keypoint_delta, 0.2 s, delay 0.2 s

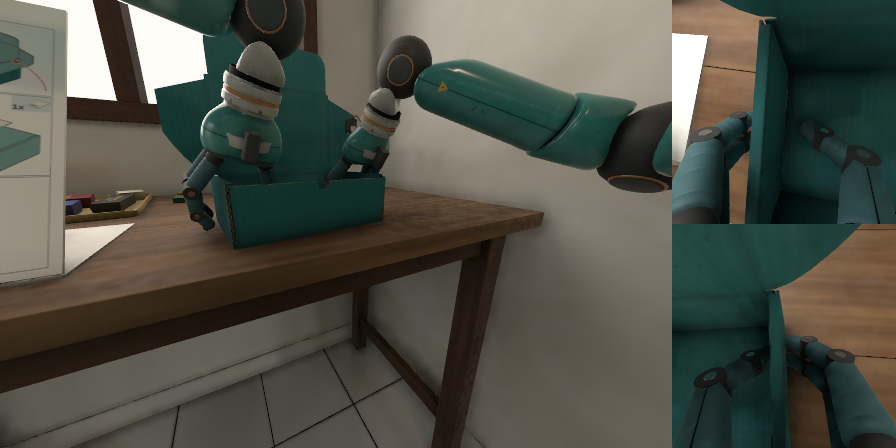R 18 72 465, -32 83 46, 84 2 54, 10, tips 0 -20 144, 12 7 146, -12 8 146. L -152 77 315, -37 90 23, 81 19 55, 38, tips 0 27 144, 12 -28 147, -12 -28 147. Base. Head -18 16. Camera 101, 0 27 96, 100 0 0

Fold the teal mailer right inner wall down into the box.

R498503499506500505488500494t500527487i500474486m500473485 L500513502513506506482495485t500520504i500500500m500499500 B500500500
